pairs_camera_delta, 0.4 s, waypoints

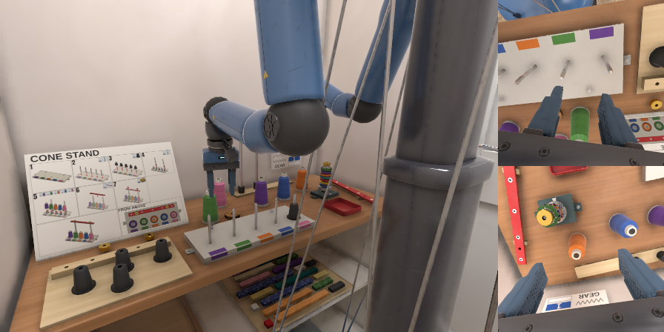R 253 -123 1131, 0 97 25, -85 13 -51, 94. L -78 71 754, -1 94 33, -97 7 -22, 48. Base. Camera 424, 0 -97 -25

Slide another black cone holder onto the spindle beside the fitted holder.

R: position x=+0 y=+0 z=+0 | L: position x=-126 y=+56 z=-58 rotation rx=-4.0 ry=-14.6 rz=-4.8 | base forward=+0 left=+0 turn_left=+0.0
